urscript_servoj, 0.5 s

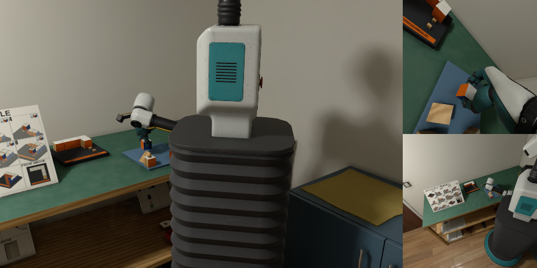R joints -1 13 106 -24 -94 48, 360 -401 67, -20 -13 -97, 56 -83 0, 31, tips 15 23 124, 24 68 125, 6 69 125, -10 40 61, -21 40 55. Torso joints 453. Base. Camera -100 1121 639, 14 -94 -32, -99 -15 1
servoj([-0.0139, 0.2352, 1.8566, -0.4238, -1.6425, 0.8460])
rq_move(173)
set_thumb([0.015, 0.023, 0.124])
set_index([0.024, 0.068, 0.125])
set_middle([0.006, 0.069, 0.125])
set_ring([-0.010, 0.040, 0.061])
set_little([-0.021, 0.040, 0.055])
set_torso([0.453])
set_base([0.000, 0.000, 0.0000])

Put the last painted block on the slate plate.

servoj([0.0772, 0.3205, 1.8337, -0.1749, -1.4452, 0.4295])
rq_move(212)
set_thumb([0.017, 0.042, 0.120])
set_index([0.023, 0.058, 0.123])
set_middle([0.006, 0.059, 0.122])
set_ring([-0.010, 0.041, 0.057])
set_little([-0.021, 0.041, 0.052])
set_base([0.000, 0.000, 0.0001])
